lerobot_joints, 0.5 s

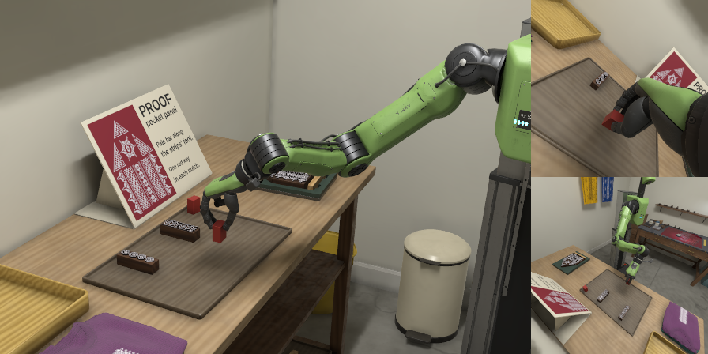R joints 24 41 84 -96 60, 502 -541 123, -7 -7 -99, 26 -96 5, 16, tips 15 32 124, 24 63 125, 6 63 125, -10 43 56. Torso joints 703. Base. Camera 1640 397 854, -75 -54 -39, -59 80 3
{"j1.pos": 23.9, "j2.pos": 40.7, "j3.pos": 83.8, "j4.pos": -96.4, "j5.pos": 59.8, "grip.pos": 17, "thumb_x.pos": 15.1, "thumb_y.pos": 32.1, "thumb_z.pos": 123.9, "index_x.pos": 23.9, "index_y.pos": 63.4, "index_z.pos": 125.0, "middle_x.pos": 5.5, "middle_y.pos": 62.9, "middle_z.pos": 125.2, "ring_x.pos": -10.2, "ring_y.pos": 43.2, "ring_z.pos": 56.3, "t1.pos": 702.6, "forward.pos": 0.0, "left.pos": 0.0, "turn_left.pos": 0.0}

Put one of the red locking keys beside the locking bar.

{"j1.pos": 23.3, "j2.pos": 40.0, "j3.pos": 86.0, "j4.pos": -95.5, "j5.pos": 50.4, "grip.pos": 1, "thumb_x.pos": 17.9, "thumb_y.pos": 55.5, "thumb_z.pos": 114.2, "index_x.pos": 22.3, "index_y.pos": 51.8, "index_z.pos": 121.2, "middle_x.pos": 5.2, "middle_y.pos": 50.3, "middle_z.pos": 120.0, "ring_x.pos": -10.1, "ring_y.pos": 42.5, "ring_z.pos": 56.7, "t1.pos": 702.6, "forward.pos": -0.1, "left.pos": 0.0, "turn_left.pos": 0.0}
